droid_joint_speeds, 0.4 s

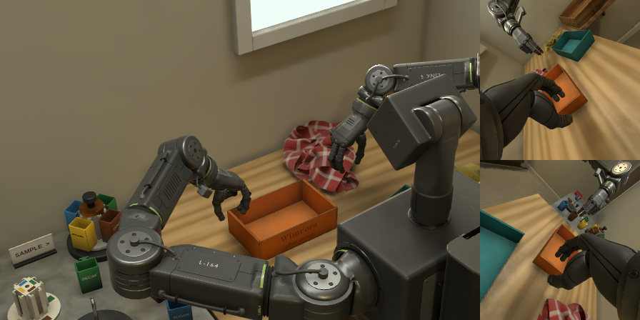R joints 123 56 -125 103 -42 57 120, 472 -189 151, 0 0 -100, 4 100 0, 35, tips 12 15 104, 20 63 105, 6 63 105, -8 34 55, -18 33 50. L joints 97 48 -91 99 121 -67 -47, 488 117 151, 0 1 -100, 5 100 1, 35, tips 12 -16 104, 20 -63 105, 5 -64 105, -9 -34 55, -18 -33 50. Torso joints 626. Base. Camera -640 781 1186, 70 -43 -57, -55 -83 -5

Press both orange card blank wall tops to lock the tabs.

done
